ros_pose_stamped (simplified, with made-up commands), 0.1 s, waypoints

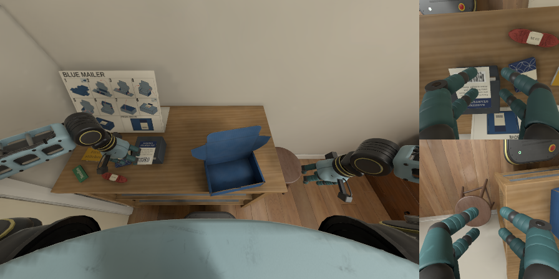R 276 -381 911, 9 0 -100, 11 99 0, 30, tips 18 -23 131, 19 23 131, -19 23 131, -19 -23 131. L 353 318 915, 9 -1 -100, 6 100 0, 33, tips 19 25 131, 19 -25 131, -19 -25 131, -19 24 131. Base. Head 0 58. Camera 121 0 1426, 53 0 -85, 0 -100 0
right_pose: {position: {x: 0.2764, y: -0.3813, z: 0.9114}, orientation: {x: 0.054, y: 0.998, z: 0.000, w: 0.043}}
right_gripper: {position: 0.0297}
right_thumb: {thumb_x: 0.0183, thumb_y: -0.0226, thumb_z: 0.1309}
right_index: {index_x: 0.0186, index_y: 0.0233, index_z: 0.1314}
right_middle: {middle_x: -0.0186, middle_y: 0.0227, middle_z: 0.1310}
right_ring: {ring_x: -0.0186, ring_y: -0.0232, ring_z: 0.1309}
left_pose: {position: {x: 0.3530, y: 0.3182, z: 0.9151}, orientation: {x: 0.030, y: 0.999, z: -0.001, w: 0.044}}
left_gripper: {position: 0.0332}
left_thumb: {thumb_x: 0.0188, thumb_y: 0.0246, thumb_z: 0.1309}
left_index: {index_x: 0.0186, index_y: -0.0248, index_z: 0.1311}
left_middle: {middle_x: -0.0186, middle_y: -0.0249, middle_z: 0.1308}
left_ring: {ring_x: -0.0186, ring_y: 0.0244, ring_z: 0.1307}
base: {forward: 0.0000, left: 0.0000, turn_left: 0.000}
head: {pan: 0.000, tilt: 1.012}

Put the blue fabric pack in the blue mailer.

right_pose: {position: {x: 0.2759, y: -0.3812, z: 0.9115}, orientation: {x: 0.054, y: 0.998, z: 0.000, w: 0.043}}
right_gripper: {position: 0.0302}
right_thumb: {thumb_x: 0.0183, thumb_y: -0.0221, thumb_z: 0.1311}
right_index: {index_x: 0.0186, index_y: 0.0235, index_z: 0.1312}
right_middle: {middle_x: -0.0186, middle_y: 0.0219, middle_z: 0.1306}
right_ring: {ring_x: -0.0186, ring_y: -0.0232, ring_z: 0.1308}
left_pose: {position: {x: 0.3582, y: 0.3286, z: 0.9183}, orientation: {x: -0.069, y: 0.997, z: -0.005, w: 0.038}}
left_gripper: {position: 0.0456}
left_thumb: {thumb_x: 0.0188, thumb_y: 0.0305, thumb_z: 0.1309}
left_index: {index_x: 0.0186, index_y: -0.0299, index_z: 0.1310}
left_middle: {middle_x: -0.0186, middle_y: -0.0300, middle_z: 0.1308}
left_ring: {ring_x: -0.0186, ring_y: 0.0302, ring_z: 0.1306}
base: {forward: 0.0000, left: -0.0004, turn_left: 0.000}
head: {pan: 0.003, tilt: 1.011}
